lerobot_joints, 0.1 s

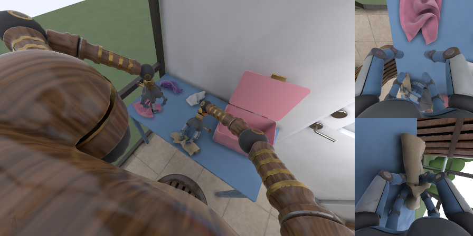R joints -15 57 -94 38 117 -97 -85, 409 190 826, -84 0 -53, -38 71 60, 35, tips 0 -28 178, 26 1 178, 1 26 178, -27 -1 178. L joints 84 101 -124 125 78 -56 -93, 450 489 969, 0 0 -100, 70 71 0, 80, tips 0 50 179, 49 0 179, 0 -50 178, -50 0 179. Torso joints 458. Base. Head 35 58. Camera 93 45 1684, 43 30 -85, 57 -82 0
{"right_j1.pos": -15.1, "right_j2.pos": 56.6, "right_j3.pos": -93.6, "right_j4.pos": 38.5, "right_j5.pos": 117.5, "right_j6.pos": -97.2, "right_j7.pos": -84.9, "right_grip.pos": 18, "right_thumb_x.pos": 0.0, "right_thumb_y.pos": -28.5, "right_thumb_z.pos": 178.2, "right_index_x.pos": 25.8, "right_index_y.pos": 1.4, "right_index_z.pos": 178.0, "right_middle_x.pos": 1.1, "right_middle_y.pos": 26.5, "right_middle_z.pos": 177.6, "right_ring_x.pos": -26.8, "right_ring_y.pos": -1.4, "right_ring_z.pos": 177.8, "left_j1.pos": 83.5, "left_j2.pos": 100.6, "left_j3.pos": -124.0, "left_j4.pos": 124.6, "left_j5.pos": 78.5, "left_j6.pos": -56.1, "left_j7.pos": -93.3, "left_grip.pos": 41, "left_thumb_x.pos": 0.0, "left_thumb_y.pos": 49.8, "left_thumb_z.pos": 178.9, "left_index_x.pos": 49.3, "left_index_y.pos": -0.1, "left_index_z.pos": 178.6, "left_middle_x.pos": 0.1, "left_middle_y.pos": -49.6, "left_middle_z.pos": 178.4, "left_ring_x.pos": -49.8, "left_ring_y.pos": 0.0, "left_ring_z.pos": 178.5, "t1.pos": 458.4, "forward.pos": 0.0, "left.pos": 0.0, "turn_left.pos": 0.0, "pan.pos": 35.1, "tilt.pos": 58.0}

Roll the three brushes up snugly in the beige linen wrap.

{"right_j1.pos": -18.1, "right_j2.pos": 57.0, "right_j3.pos": -92.5, "right_j4.pos": 33.0, "right_j5.pos": 117.9, "right_j6.pos": -98.6, "right_j7.pos": -87.4, "right_grip.pos": 16, "right_thumb_x.pos": 0.0, "right_thumb_y.pos": -27.3, "right_thumb_z.pos": 177.9, "right_index_x.pos": 23.0, "right_index_y.pos": 0.1, "right_index_z.pos": 176.9, "right_middle_x.pos": 0.4, "right_middle_y.pos": 24.4, "right_middle_z.pos": 176.8, "right_ring_x.pos": -25.5, "right_ring_y.pos": -0.3, "right_ring_z.pos": 177.2, "left_j1.pos": 83.6, "left_j2.pos": 100.6, "left_j3.pos": -124.0, "left_j4.pos": 124.6, "left_j5.pos": 78.5, "left_j6.pos": -56.1, "left_j7.pos": -93.4, "left_grip.pos": 41, "left_thumb_x.pos": 0.0, "left_thumb_y.pos": 49.6, "left_thumb_z.pos": 178.9, "left_index_x.pos": 49.4, "left_index_y.pos": -0.1, "left_index_z.pos": 178.5, "left_middle_x.pos": 0.1, "left_middle_y.pos": -49.4, "left_middle_z.pos": 178.4, "left_ring_x.pos": -49.6, "left_ring_y.pos": 0.0, "left_ring_z.pos": 178.4, "t1.pos": 458.5, "forward.pos": 0.1, "left.pos": 0.0, "turn_left.pos": 0.0, "pan.pos": 35.0, "tilt.pos": 58.0}
